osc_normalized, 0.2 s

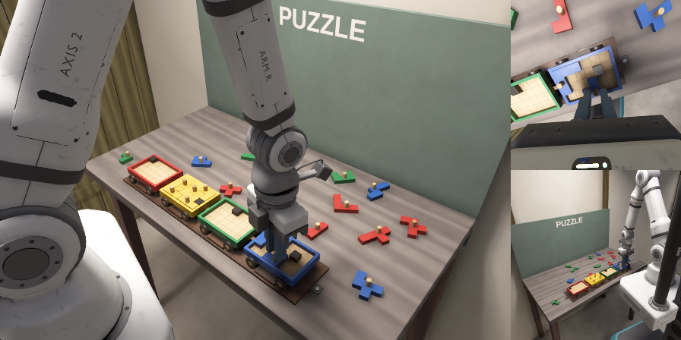R 390 -13 73, 0 0 -100, -2 -100 0, 16. Base. Camera 115 -399 589, 43 69 -58, 84 -55 -3

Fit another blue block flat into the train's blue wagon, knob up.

[0.112, 0.024, 0.038, 0.001, -0.009, 0.065, 0.54, 0.000, 0.000, 0.000]
